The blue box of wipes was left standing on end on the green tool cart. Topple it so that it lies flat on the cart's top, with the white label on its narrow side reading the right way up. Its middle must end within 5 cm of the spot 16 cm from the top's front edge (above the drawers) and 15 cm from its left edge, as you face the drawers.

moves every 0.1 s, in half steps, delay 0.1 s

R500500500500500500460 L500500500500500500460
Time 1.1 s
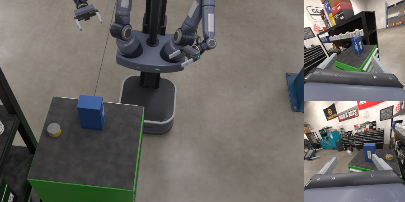C556 R439840601541507409409512460110e483817688 L557858559416507446451536580110e602811655

R497506488502500499460 L489502494504498500460
R494516470506500499460 L470508487509498501460
R489526448511498500500 L449512476516496502500
R483536431513498501500 L432516468523492503460
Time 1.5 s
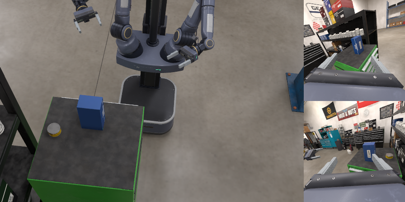C556 R438842597541510409409514461106e481816686 L553860557417509445450532581099e603811654

R481542421515498500460 L421520464528492503460
R480544417515498500460 L418524461528492503460
R478546414515500500460 L416524458528490503460
R480546413517500499460 L416524456529490503460
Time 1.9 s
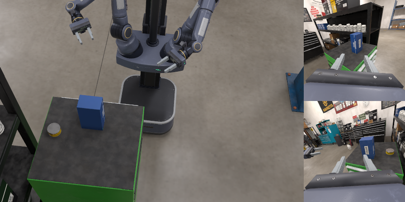C556 R434852579543520412410518460048e469811675 L536864549420518443445514582053e606810644

R480546413518498501460 L416524456529492503460
R480546413518498501500 L417526455529492503468
R481546415517500499500 L417528455529490503500
R482546417517500499500 L419528454529490503500
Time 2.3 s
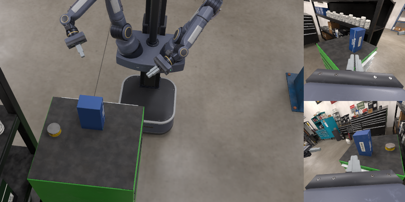C556 R430862560544532416411524462000e456809659 L517870538423530444440495580000e606810624

R482546417515498500500 L423528453529492503500
R482546417515498500500 L424530450528492503500
R483546416516500502500 L426532449528490503500
R483546416518500501500 L427532447529490503500
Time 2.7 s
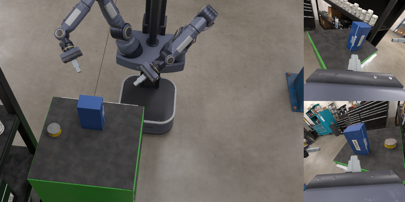C556 R426873541546542422411529463000e446811641 L500877528426540447435477573000e598813604

R484546418517498499500 L432532442530490504500
R486546417515498500500 L435534439530490504500
R488544422516500502500 L442536442528492503500
R488542427515500500500 L450534443525492502500
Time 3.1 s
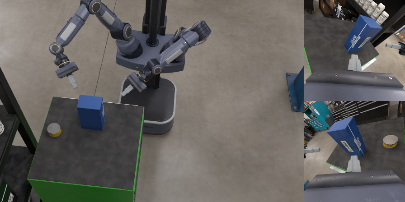C556 R422884522547552428412533466000e439818622 L484885515428551452431460561000e589823584

R492534440511500500500 L463528450520492502500
R494524457509500501500 L473522464514494503500e472542460
R498514475 L486512478508496503500e482526477
R501504491501500502500 L497504493e492512491
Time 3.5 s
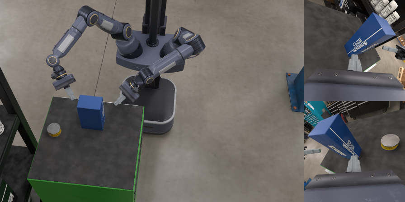C556 R420891510548558434412536469000e436826607 L476892505430556457429451551000e582835571

L501498502500500500500e497504497
R502496504 Le499502498
hold
hold
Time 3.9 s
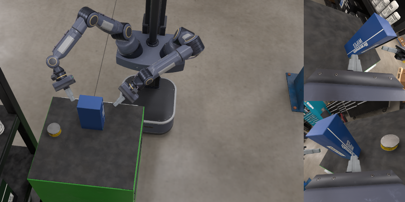C556 R420891509547558434412536469000e436827606 L476892504430556457429450550000e581836570

hold
hold
R504494505 L503496503
hold
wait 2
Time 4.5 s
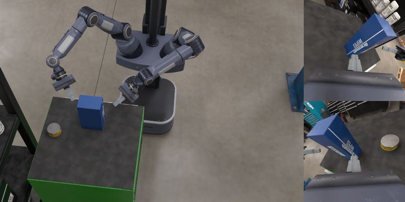C556 R420891510547558434412536469000e436826606 L476891504430556457429450550000e581836570

R507512482 L493510483
R514524461 L481524465
R523534447 L469536452
R529532446 L462534451
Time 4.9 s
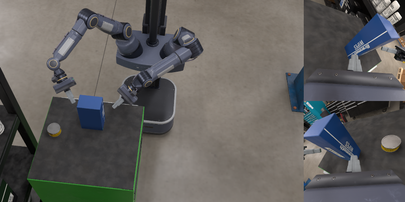C556 R421894505547558434412536469000e436829602 L474894500430556457429450550000e579841566

R535526455 L458526464
R536514472 L463514479
R532504488 L471504493
R525500498 L479500502
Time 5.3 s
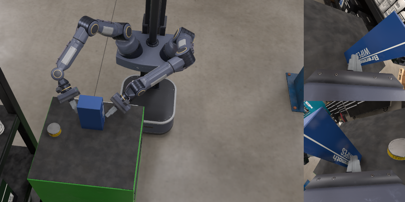C556 R428900495548558434412536468000e437833596 L465900492430557457429450550000e570851561

R522498501 L485498504
R524498500 L483498505
R526498500 L483498505
hold
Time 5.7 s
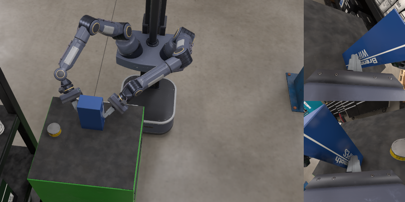C556 R430900495545559433411535470000e439832596 L462901491431557456428451550000e567852561

hold
hold
R536496513 L496496521
R549494527 L509494537
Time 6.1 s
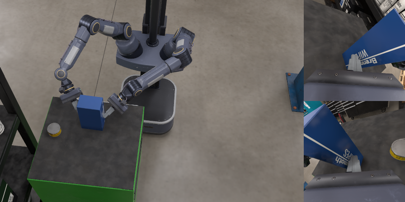C556 R430900495545559432411534471000e439832596 L462901491431557456428451549000e566852561

R564494542 L525494552
R573494549 L533494562
R581494557 L540494568e537450530
R584494560 L543494571e537448536
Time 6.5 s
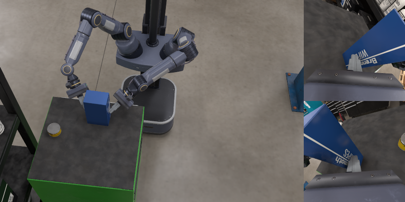C556 R439900504544559432411534471000e441825604 L471901501431557455428451549000e574843565

R587494561 L545494570e538452538
R588494558502494495500 L546494567502504504500e541462535
R588494552508494494500 L546492561508504503500e553480523
R582492539515494494500 L541492550516504502500e565506505
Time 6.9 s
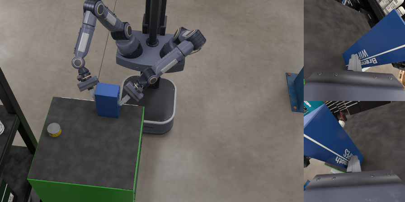C556 R452900517544560433411535472000e444818615 L485901513431558456428451548000e583831575

R574490520523492492500 L534490529524504500500e569532483
R566490502529494492500 L526490510531504502500
R552488484532494493500 L512490493534504503500
R542490476532494493500 L500490485533504501500
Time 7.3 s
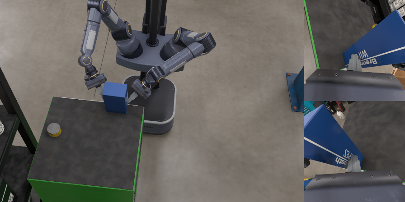C556 R462899520546570446412542479000e449815617 L494899516432566468427444538000e597834574

R529492472534496492500 L490492482535502500500e497564453
R525494472534496492500 L485492480536502502500e487570449
R522496471529496492500 L482496479534502503500e475568452
R520500472525496492500 L481500480528502503500e469564459
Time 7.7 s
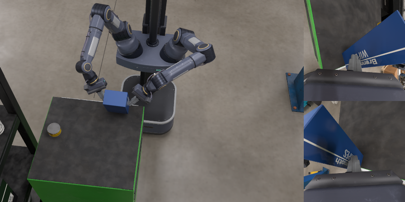C556 R463898514548581465413547490000e455818605 L496898510434574486426437523000e598846566

R519502468517496493500 L482504477519502503500e468558466
R519506463507498495500 L481506471e467544473
R519508457494498496500 L481510467493502505500
R520512456481496497500 L481512465483502505500
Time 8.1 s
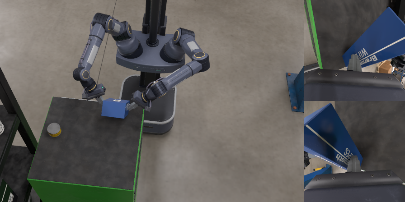C556 R462899507549583474413549496000e457825594 L495899503434575494425435516000e593857559

R521516458475496498500 L479516467478502505500
R521518463475496498500 L481518471476502504500
R522522471475496498500 L482522477475502507500
R523526477475496498500 L481526486475502507500
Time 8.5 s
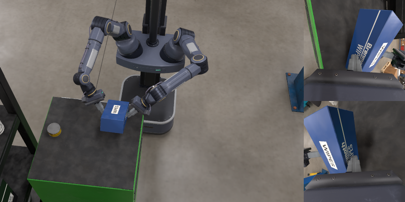C556 R461903498547579461412546488000e455828591 L494904494433572483426438526000e592860557

R523526482477496497500 L482526493476502506500
R522520486479496496500 L481522495480504504500
R523518488481496497500 L481520497483504505500
R522512491488496497500 L483512501487504506500
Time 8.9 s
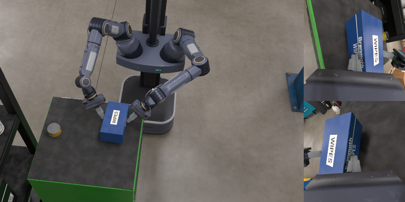C556 R461910494546573450412543481000e452829591 L494910490432568472427442535000e594863557

R522502495491496495500 L483504505
hold
R522492501
hold
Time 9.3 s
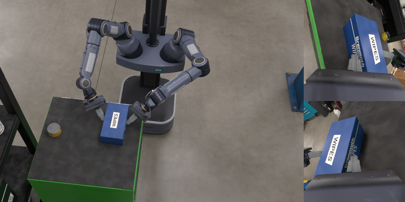C556 R461912493546571447412542479000e450830591 L494912489432567470427443538000e594864557

R522494499
R515496500 L489496509
R509498501 L497498508
R497496503 L509496507
R483490505498496496540 L523492508499500503540
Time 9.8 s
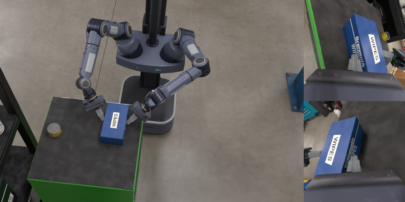C556 R461912493547570447412542478000e450831590 L494912489431566470428443538000e595864557

R470472517497498499540 L534472514498500501540
R469452533496500500540 L537452525496500502540
R476432551494500501540 L535434546494500502540
R486426563494500501540 L530426559492500501540
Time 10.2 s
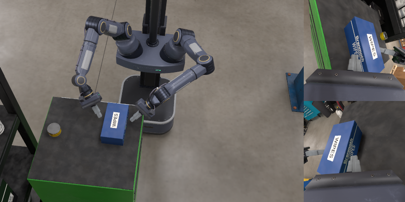C556 R456906496548569446413543476000e447828595 L500907492431565469428442539000e602860560

R490424572492500501540 L525422568491500499540
R494428577492500501540 L519428575491502499540
R497438575492500501540 L516438572492502501540
R500446570494498501540 L514446568492500501540
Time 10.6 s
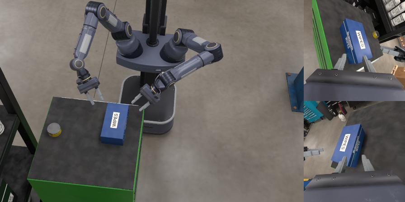C556 R453891511548566442412541474053e447817612 L505891506430562465429445543058e611846571

R501462554496498500540 L510462554494500501538
R502474540496500500528 L507472543
R501486523 L503486523
hold
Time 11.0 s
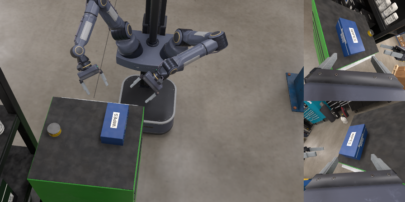C556 R453882523548563439412539472110e447812627 L508882518430560462429447545110e615836581

hold
hold
hold
hold
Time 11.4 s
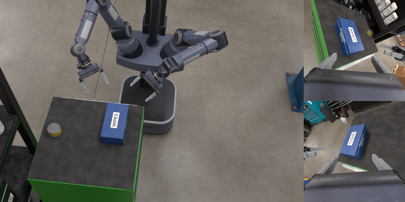C556 R453881524548563439412539472110e447812628 L508882519430561462429446545110e616836581

hold
hold
hold
hold
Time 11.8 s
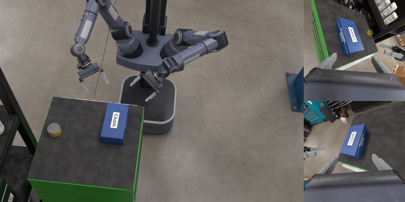C556 R453881524548563439412539472110e447812628 L508882519430561462429446545110e616836581

hold
hold
hold
hold
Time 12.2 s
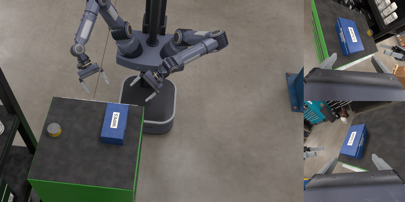C556 R453881524548563439412539472110e447812628 L508882519430561462429446545110e616836581

done
